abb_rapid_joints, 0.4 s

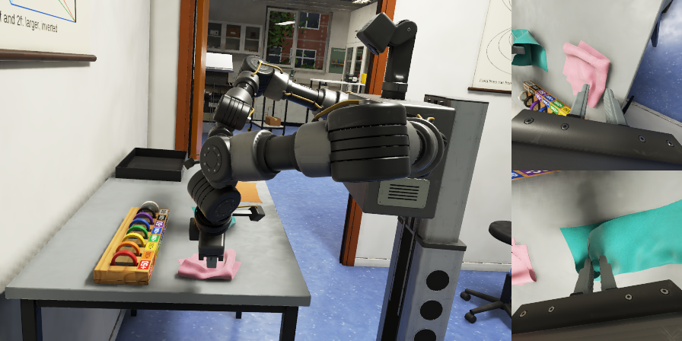R joints 109 -5 -117 90 -62 19 -5, 500 14 57, 0 0 -100, 19 -98 0, 12. L joints 111 63 -123 110 -47 25 -34, 476 319 70, 3 -55 -84, -6 84 -55, 27. Torso joints 691. Base. Camera 406 1113 464, -1 -97 -25, -100 -1 9
T_ROB_R: MoveAbsJ [108.7,-5.1,-116.6,89.8,-61.7,18.8,-5.4], vmax, fine, tool0;
T_ROB_R: g_MoveTo 12.0;
T_ROB_L: MoveAbsJ [110.6,62.9,-123.2,109.8,-46.6,25.0,-34.2], vmax, fine, tool0;
T_ROB_L: g_MoveTo 26.6;
Set_torso [690.5];
Set_base [0.0,0.0,0.0];

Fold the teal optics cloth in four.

T_ROB_R: MoveAbsJ [106.9,-7.3,-117.0,87.8,-61.3,17.8,-5.1], vmax, fine, tool0;
T_ROB_R: g_MoveTo 6.1;
